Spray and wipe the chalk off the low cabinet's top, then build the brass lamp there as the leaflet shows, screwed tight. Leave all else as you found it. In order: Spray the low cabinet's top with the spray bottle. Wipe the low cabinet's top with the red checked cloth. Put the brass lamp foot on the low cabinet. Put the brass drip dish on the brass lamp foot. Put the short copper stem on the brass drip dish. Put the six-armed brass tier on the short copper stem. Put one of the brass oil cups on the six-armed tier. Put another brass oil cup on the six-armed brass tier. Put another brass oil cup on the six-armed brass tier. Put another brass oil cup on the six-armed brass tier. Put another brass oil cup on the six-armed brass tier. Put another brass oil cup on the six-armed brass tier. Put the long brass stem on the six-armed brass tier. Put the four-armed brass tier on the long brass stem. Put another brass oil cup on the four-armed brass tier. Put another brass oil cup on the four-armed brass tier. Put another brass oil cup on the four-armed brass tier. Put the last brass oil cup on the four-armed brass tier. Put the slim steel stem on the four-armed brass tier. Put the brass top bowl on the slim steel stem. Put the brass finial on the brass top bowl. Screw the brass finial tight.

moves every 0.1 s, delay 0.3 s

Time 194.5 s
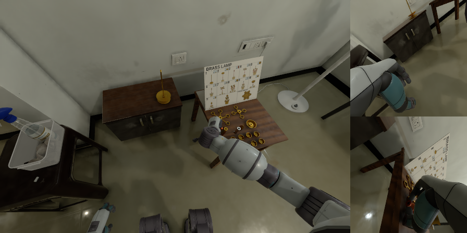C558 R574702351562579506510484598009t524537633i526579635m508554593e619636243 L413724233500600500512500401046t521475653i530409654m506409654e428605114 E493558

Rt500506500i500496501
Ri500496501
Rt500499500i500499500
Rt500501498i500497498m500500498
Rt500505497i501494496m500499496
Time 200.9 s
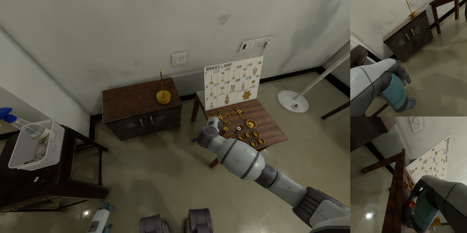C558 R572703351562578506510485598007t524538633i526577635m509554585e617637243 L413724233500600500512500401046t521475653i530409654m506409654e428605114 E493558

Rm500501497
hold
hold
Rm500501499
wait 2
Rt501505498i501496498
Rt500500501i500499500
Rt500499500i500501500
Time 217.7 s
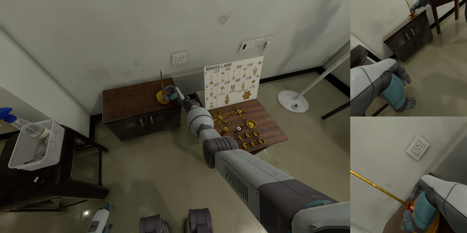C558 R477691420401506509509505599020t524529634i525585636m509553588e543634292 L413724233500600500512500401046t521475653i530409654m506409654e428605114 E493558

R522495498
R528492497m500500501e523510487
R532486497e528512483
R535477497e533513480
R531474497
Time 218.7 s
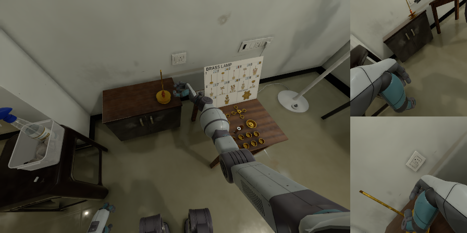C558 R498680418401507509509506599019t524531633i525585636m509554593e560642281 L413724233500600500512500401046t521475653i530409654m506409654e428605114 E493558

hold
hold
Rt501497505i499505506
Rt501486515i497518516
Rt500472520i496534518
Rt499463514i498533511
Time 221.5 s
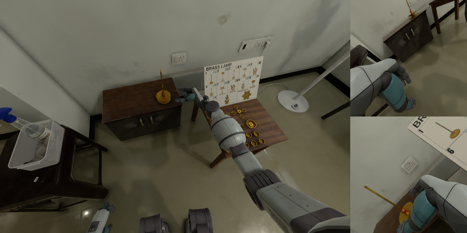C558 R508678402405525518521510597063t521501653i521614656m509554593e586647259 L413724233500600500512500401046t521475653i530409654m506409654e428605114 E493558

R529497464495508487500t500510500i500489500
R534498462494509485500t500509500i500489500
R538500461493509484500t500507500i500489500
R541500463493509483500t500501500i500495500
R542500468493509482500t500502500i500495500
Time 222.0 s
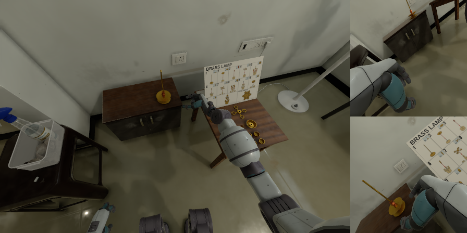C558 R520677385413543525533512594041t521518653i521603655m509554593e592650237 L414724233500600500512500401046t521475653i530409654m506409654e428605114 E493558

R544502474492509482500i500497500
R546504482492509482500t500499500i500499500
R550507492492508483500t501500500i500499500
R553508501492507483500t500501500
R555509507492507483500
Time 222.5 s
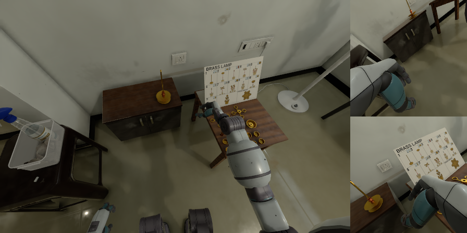C558 R541677368434568531551510586029t521524653i522592655m509554593e587652216 L413724233500600500512500401046t521475653i530409654m506409654e428605114 E493558

R555511509492507483500t500501500e514497517
R554515506493506485500e516495513
R550518501494505488500e516495506
R537518496497503493500e512496497
R524514494
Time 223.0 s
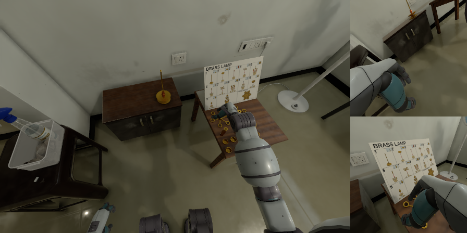C558 R568681368460587529563504577029t521524653i522592655m509554593e591651218 L413724233500600500512500401046t521475653i530409654m506409654e428605114 E493558

R511509495
hold
hold
hold
R495507505
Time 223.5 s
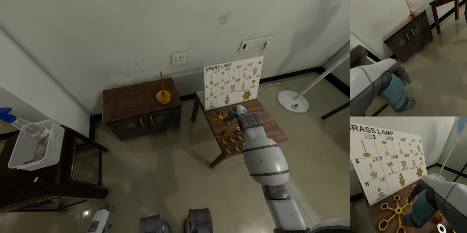C558 R585688366471592526567500574029t521524653i522592655m509554593e597649218 L413724233500600500512500401046t521475653i530409654m506409654e428605114 E493558

R491515509500499499500
R487523512
R488525512500499500500
R491522508
R497517504500499500500
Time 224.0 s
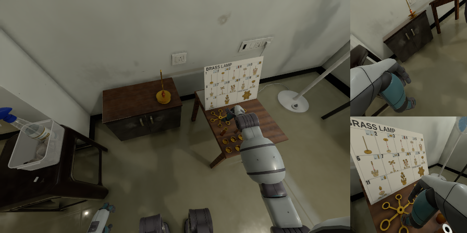C558 R583692368472593525566500575028t521524653i522592655m509554593e595650219 L414724233500600500512500401046t521475653i530409654m506409654e428605114 E493558

R499510500
R500506499
Rt499504500i501496500
Rt499507500i501492500
Rt499510500i501489500
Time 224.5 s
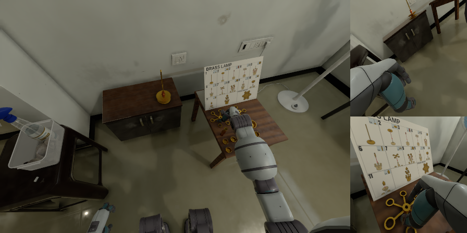C558 R580700371471593524565500576029t522524653i522592655m509554593e592651223 L414724233500600500512500401046t521475653i530409654m506409654e428605114 E493558

Rt499512500i501488500
Rt499513499i501489500
Rt499514499i501494500
Rt498504499i500498499
Rt499505498i501496498m500500499
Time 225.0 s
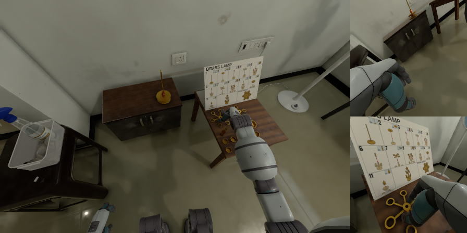C558 R580700371471593524565501576018t523529654i523579655m509554593e592651223 L414724233500600500512500401046t521475653i530409654m506409654e428605114 E493558

Rt499509497i502491497m500499496
Rt499513497i502488497
Ri501490497m500500496
Rm500500496
Rt498514497i501490497m500500496
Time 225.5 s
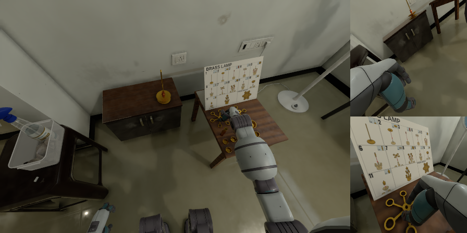C558 R580700371471593524565501576011t524533653i524574654m509554591e592651223 L414724233500600500512500401046t521475653i530409654m506409654e428605114 E493558

Rt499514497m500500496
Rm500500496
R501503500
R501494500m500500496
R499482500
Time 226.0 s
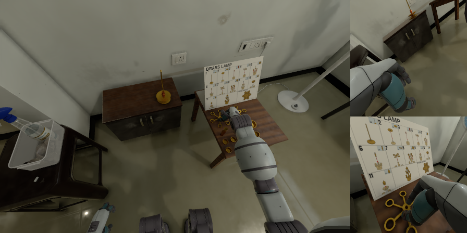C558 R580700371471593524565501576010t524534653i524573654m509554585e592651223 L414724233500600500512500401046t521475653i530409654m506409654e428605114 E493558

R487467499501495499500t500511497i502491497m500501497e511495502
R475457497500490500500t502512497i502489497e517493505
R464454496500486500500t503513497m500501498e521492509
R458456497500483500500m500501499e519492512
R455458497500482500500t503512497i502488496e519492517
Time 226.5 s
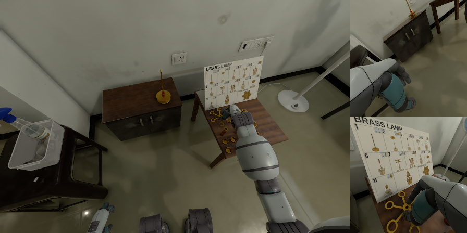C558 R577692371471593524562500578009t521535653i524575655m509555580e593650222 L413724233500600500512500401046t521475653i530409654m506409654e428605114 E493558

R455458499500481501500
R455459503500481501500
R456458510500481501500
R457460518499482500500
R459462525499483500500
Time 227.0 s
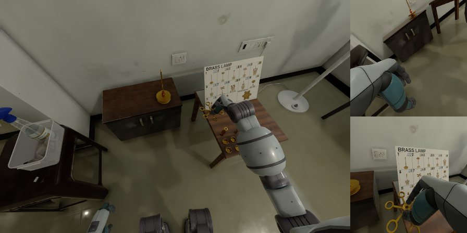C558 R556671369466593515538500592010t522536653i525575655m509556578e602647229 L413724233500600500512500401046t521475653i530409654m506409654e428605114 E493558

R461464533500484501500
R464466539500485501500
R467469544500486501500
R470472548500487501500
R472474550500488501500t504512497i501488496
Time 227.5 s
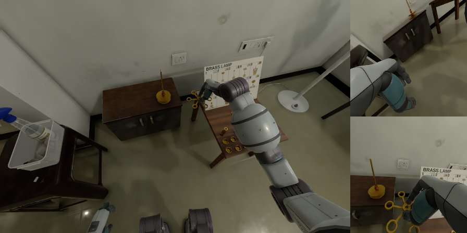C558 R535653380463593504510500599010t522536653i525575655m509556578e603642252 L413724233500600500512500401046t521475653i530409654m506409654e428605114 E493558

R473475551500488500500
R473475552501489500500
R472476551501489501500
R469478549501490501500
R466481544501492500500
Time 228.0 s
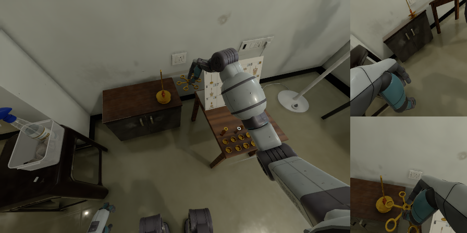C558 R521640404463593495488501599010t524535653i524575655m509556578e595633282 L413724233499600500512500401046t521475653i530409654m506409654e428605114 E493558

R468487533501495500500
R474493520
R485497509
hold
hold
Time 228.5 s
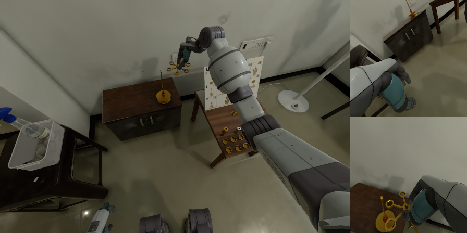C558 R506632424464593490475501597010t524535653i524575655m509556578e580619306 L414724232500600500512500401046t521475653i530409654m506409654e429605114 E493558

R500500500
hold
hold
hold
R489499497500500501500
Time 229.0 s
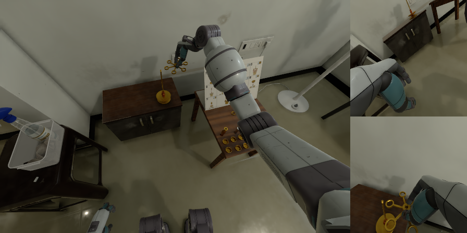C558 R503632426464593491475500597010t524535653i524575655m509556578e577618308 L413724233500600500512500401046t521475653i530409654m506409654e428605114 E493558

R477499494500500502500
R463500491501500503500
R457499491501500503500
R456500490501500503500
R462500492501500503500
R476507494
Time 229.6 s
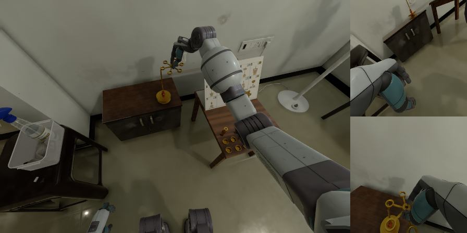C558 R496632424462592491475499597010t524535653i524575655m509556578e573620307 L413724232500600500512500401046t521475653i530409654m506409654e428605114 E493558

R490510497
R499513499
R501510500
R500506500
hold
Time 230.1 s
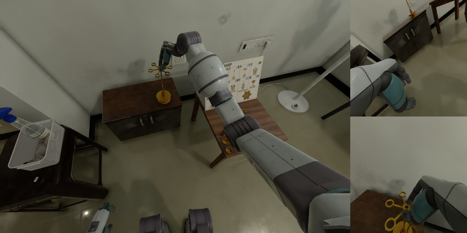C558 R480634421458591492475497597010t524535653i524575655m509556578e564623306 L414724233500600500512500401046t521475653i530409654m506409654e428605114 E493558

hold
hold
R500511500e509497501
R500523500e515497500
R501540500e511502496
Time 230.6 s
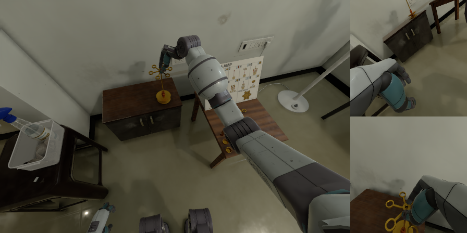C558 R480637421458590492475497597010t524535653i524575655m509556578e564624305 L413724233500600500512500401046t521475653i530409654m506409654e428605114 E493558

R500548500
R500555500
R499555500
R499555500
R499552500500500500500
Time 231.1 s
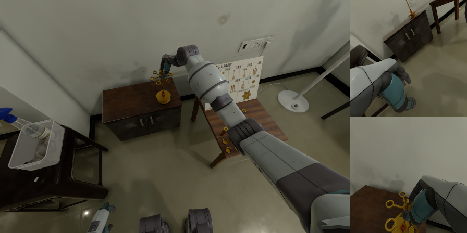C558 R480651421458591492475497597010t524535653i524574655m509556578e568625303 L413724233500600500512500401046t521475653i530409654m506409654e428605114 E493558

R500543500
R500532500
R499521500
R499514500
R500508500
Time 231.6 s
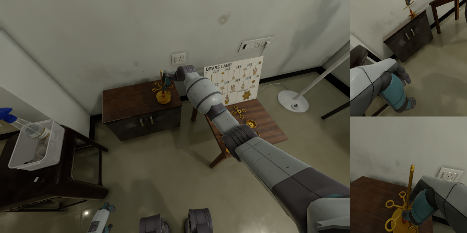C558 R480677421458590491475498597010t524535653i524574654m509556578e564629299 L413724233500600500512500401046t521475653i530409654m506409654e428605114 E493558

hold
R500500500
hold
hold
Rt501506499i501494499
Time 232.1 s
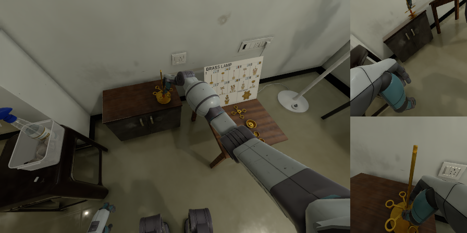C558 R480684421458590492475497597010t524535653i524574654m509556578e562630299 L413724233500600500512500401046t521475653i530409654m506409654e428605114 E493558

Rt500501500i500499500
Rt500499500i500501500
hold
Rt500499500i500501500
R500501500t500499500i500501500
Rt500495500i499505500m500500501
Rt499491500i498511500m500500502
Rt498493500m500498509
Rt498497500i499507500m500499506
Rt499501500m500498509
Rt499503500m500500506
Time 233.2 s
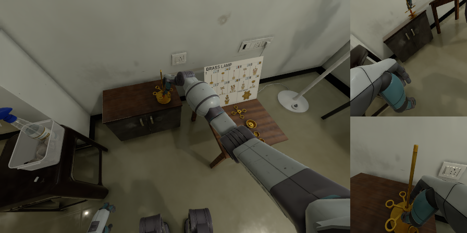C558 R480684421458590492475497597022t523527653i523583655m509556580e562630299 L413724233500600500512500401046t521475653i530409654m506409654e428605114 E493558

R502495501m500500506
R506487502
R517480504
R532478507m500500501
R544480501501502499500t500497500i500503500
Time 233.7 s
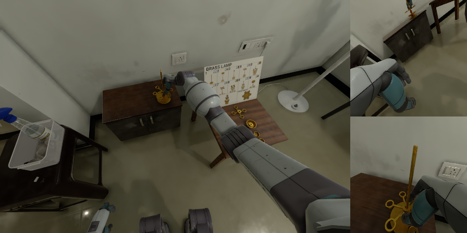C558 R480683421458591492475497597023t521528653i522588655m509554591e562630299 L414724233500600500512500401046t521475653i530409654m506409654e428605114 E493558

R549483489502504498500e542507482
R546488473502507496500
R542492463503509495500
R537495456504509494500
R537496454504509494500
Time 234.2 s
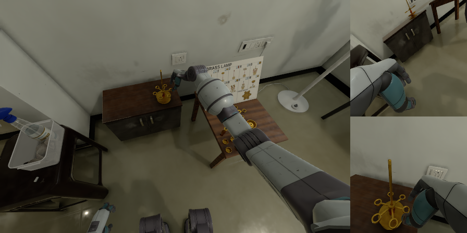C558 R499673419460592495479496598026t521526653i522590655m509554593e575630296 L413724233500600500512500401046t521475653i530409654m506409654e428605114 E493558

R537496455504510494500
R536497455503510494500
R536497455503510494500
R537497455502510493500
R536499455501510493500
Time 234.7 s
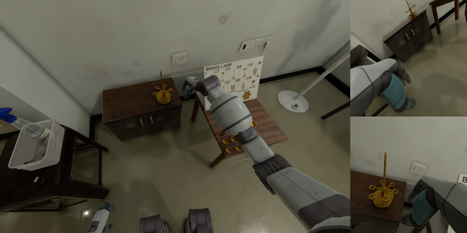C558 R518670399469595508495490599027t521525653i522591655m509554593e593639273 L413724233500600500512500401046t521475653i530409654m506409654e428605114 E493558

R537500456501509492500e522502457
R537501456500509492500e522500459
R537501457499509492500e521498461
R537503457497509492500e518497463
R538503458497509491500e517495465
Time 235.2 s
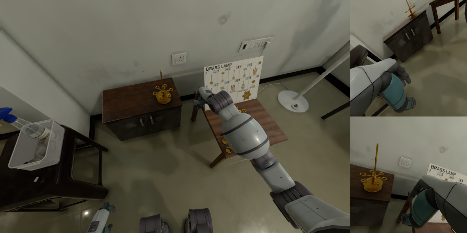C558 R537669377482597516509486599027t521525653i522591655m509554593e604643249 L413724233500600500512500401046t521475653i530409654m506409654e428605114 E493558

R538505459496509491500e516494467
R538506459494509491500e516493469
R538507460493509491500e515492472
R539508460492509490500e515491474
R539509461492509490500e514491476
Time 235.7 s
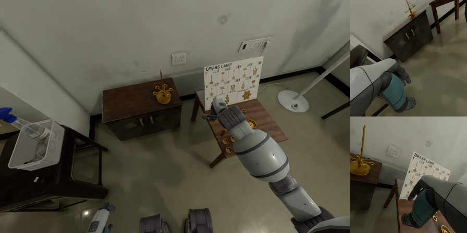C558 R556670356498599513522487597027t521525653i522591655m509554593e613641230 L413724233500600500512500401046t521475653i530409654m506409654e428605114 E493558

R539510461491509490500e514490477
R539510461491509491500e514489478
R539512461491509491500e514488477
R538516462492508491500e513487475
R535522464493506493500e512487472
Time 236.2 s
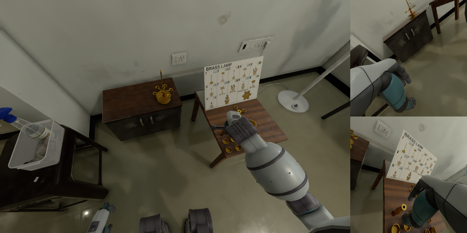C558 R575673336514599500535495593027t521525653i522591655m509554593e621636216 L413724233500600500512500401046t521475653i530409654m506409654e428605114 E493558

R529526470495504495500e510488473
R521524479e507491479
R511516488e504494487
R504508494
R501502499
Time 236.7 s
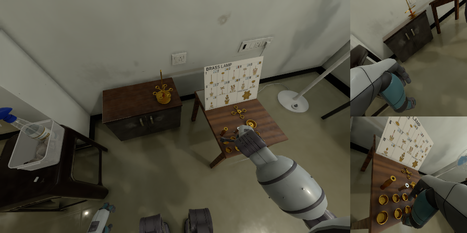C558 R593683319524596488545500590027t521525653i522591655m509554593e627630203 L413724233500600500512500401046t521475653i530409654m506409654e428605114 E493558

hold
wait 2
R499508501
R499516502
R498523502
R499524502
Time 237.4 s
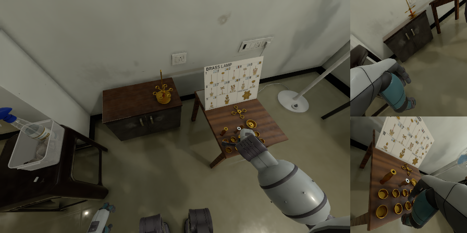C558 R595686316524596488545500589027t521525653i522591655m509554593e629628200 L413724233500600500512500401046t521475653i530409654m506409654e428605114 E493558

R498522501
R500516500e497502500
R500508499
hold
hold
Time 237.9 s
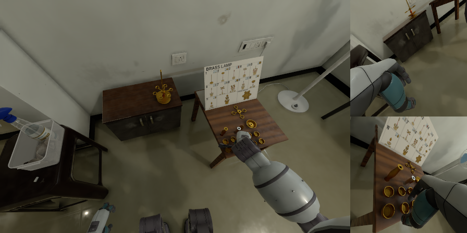C558 R594695317524596487545500589027t521525653i522591655m509554593e625631199 L413724233500600500512500401046t521475653i530409654m506409654e428605114 E493558

R500500500t500503500i500497500
Rt500507500i500494500
Rt500510500i501491500
Rt500505500i501494500
Rt500505500i501494500
Rt500501499i500497499
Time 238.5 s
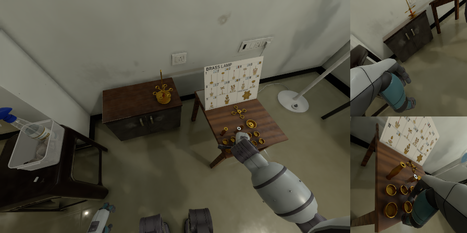C558 R594698317524596488545500589023t521528653i522588655m509554593e625631199 L413724233500600500512500401046t521475653i530409654m506409654e428605114 E493558

Rt501506498i501494498m500500498
Rt501510497i501490497m500499496
Rt501511498i501490498
Rm500500496
Rm500500496
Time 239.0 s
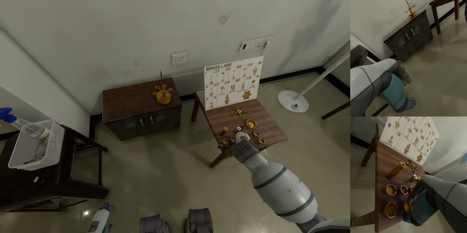C558 R594698317524596488545500589015t521533653i523582655m509554592e625631199 L413724233500600500512500401046t521475653i530409654m506409654e428605114 E493558

Rm500500496
Rm500500496
hold
R500494500m500500496
R500484500
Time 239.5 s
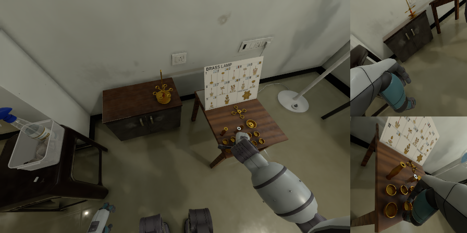C558 R594698317524596488545500589014t522534653i523582655m509554586e625631199 L413724233500600500512500401046t521475653i530409654m506409654e428605114 E493558

R496470502
R490459505500498500500m500501498e507497511
R478457510500495500500e504501520
R463464515500491500500e497507529
R452473520499489500500m500502499e487515536
